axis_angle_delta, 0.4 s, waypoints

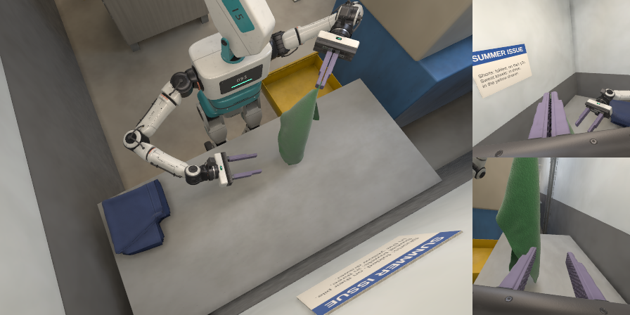R 496 -109 1132, 20 96 -21, 98 -21 0, 59. L 436 136 1444, 64 -75 -15, -76 -64 -2, 3. Base. Camera 770 -307 2154, -31 13 -94, 44 90 -2

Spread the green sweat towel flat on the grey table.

right position: 0.0 -0.5 -0.3; rotation: 0.17 0.01 0.98 7.7
left position: -2.2 -2.2 -0.6; rotation: 0.23 0.18 -0.96 13.1; gripper: 0.0
